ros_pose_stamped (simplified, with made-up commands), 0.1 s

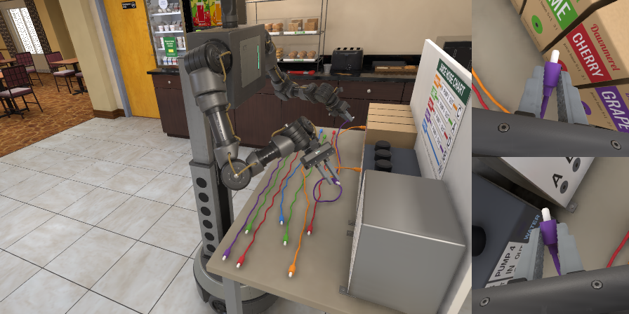R 505 -214 173, 65 -30 -70, -67 -66 -33, 17. L 506 387 174, 60 35 -72, 70 -67 25, 17. Base. Camera 561 -1073 715, -39 79 -47, 91 41 -7
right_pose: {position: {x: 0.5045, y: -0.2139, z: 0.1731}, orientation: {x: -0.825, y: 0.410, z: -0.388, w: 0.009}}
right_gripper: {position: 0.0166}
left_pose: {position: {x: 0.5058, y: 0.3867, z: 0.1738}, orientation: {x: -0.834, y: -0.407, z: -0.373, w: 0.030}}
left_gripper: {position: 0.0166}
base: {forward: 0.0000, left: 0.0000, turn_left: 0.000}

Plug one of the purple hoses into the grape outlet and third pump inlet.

right_pose: {position: {x: 0.5091, y: -0.1677, z: 0.1739}, orientation: {x: -0.856, y: 0.331, z: -0.395, w: 0.023}}
right_gripper: {position: 0.0000}
left_pose: {position: {x: 0.5084, y: 0.3624, z: 0.1745}, orientation: {x: -0.865, y: -0.328, z: -0.379, w: 0.029}}
left_gripper: {position: 0.0000}
